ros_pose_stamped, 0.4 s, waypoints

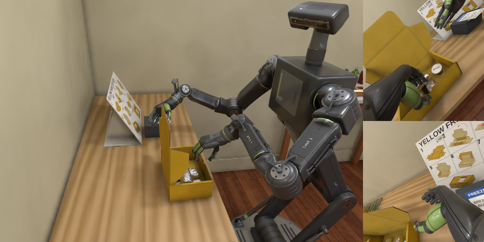R 595 -226 957, 19 88 -43, 92 -31 -23, 62, tips 15 8 124, 21 85 126, 4 85 125, -12 86 121, -27 88 109. L 428 12 904, 16 -5 -99, -95 25 -17, 37, tips 15 -21 124, 21 -73 125, 4 -73 125, -12 -74 121, -27 -76 110. Base. Camera 686 914 1565, -15 -87 -47, -99 16 2
right_pose: {position: {x: 0.5945, y: -0.2261, z: 0.9575}, orientation: {x: -0.720, y: -0.444, z: -0.368, w: 0.386}}
right_gripper: {position: 0.0624}
right_thumb: {thumb_x: 0.0148, thumb_y: 0.0078, thumb_z: 0.1243}
right_index: {index_x: 0.0209, index_y: 0.0850, index_z: 0.1256}
right_middle: {middle_x: 0.0040, middle_y: 0.0854, middle_z: 0.1252}
right_ring: {ring_x: -0.0124, ring_y: 0.0858, ring_z: 0.1214}
right_little: {little_x: -0.0272, little_y: 0.0878, little_z: 0.1092}
left_pose: {position: {x: 0.4280, y: 0.0120, z: 0.9037}, orientation: {x: -0.608, y: 0.789, z: -0.071, w: 0.049}}
left_gripper: {position: 0.0372}
left_thumb: {thumb_x: 0.0148, thumb_y: -0.0206, thumb_z: 0.1242}
left_index: {index_x: 0.0209, index_y: -0.0728, index_z: 0.1255}
left_middle: {middle_x: 0.0036, middle_y: -0.0727, middle_z: 0.1248}
left_ring: {ring_x: -0.0123, ring_y: -0.0735, ring_z: 0.1213}
left_little: {little_x: -0.0270, little_y: -0.0760, little_z: 0.1096}
base: {forward: 0.0000, left: 0.0000, turn_left: 0.000}

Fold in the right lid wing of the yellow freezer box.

right_pose: {position: {x: 0.6518, y: -0.2114, z: 0.9506}, orientation: {x: -0.720, y: -0.444, z: -0.367, w: 0.386}}
right_gripper: {position: 0.0619}
right_thumb: {thumb_x: 0.0148, thumb_y: 0.0077, thumb_z: 0.1243}
right_index: {index_x: 0.0209, index_y: 0.0852, index_z: 0.1256}
right_middle: {middle_x: 0.0041, middle_y: 0.0855, middle_z: 0.1252}
right_ring: {ring_x: -0.0128, ring_y: 0.0854, ring_z: 0.1219}
right_little: {little_x: -0.0273, little_y: 0.0877, little_z: 0.1091}
left_pose: {position: {x: 0.4299, y: 0.0170, z: 0.8610}, orientation: {x: -0.615, y: 0.784, z: -0.070, w: 0.050}}
left_gripper: {position: 0.0227}
left_thumb: {thumb_x: 0.0148, thumb_y: -0.0280, thumb_z: 0.1242}
left_index: {index_x: 0.0209, index_y: -0.0640, index_z: 0.1255}
left_middle: {middle_x: 0.0036, middle_y: -0.0657, middle_z: 0.1248}
left_ring: {ring_x: -0.0123, ring_y: -0.0664, ring_z: 0.1212}
left_little: {little_x: -0.0280, little_y: -0.0707, little_z: 0.1096}
base: {forward: 0.0007, left: -0.0008, turn_left: 0.000}
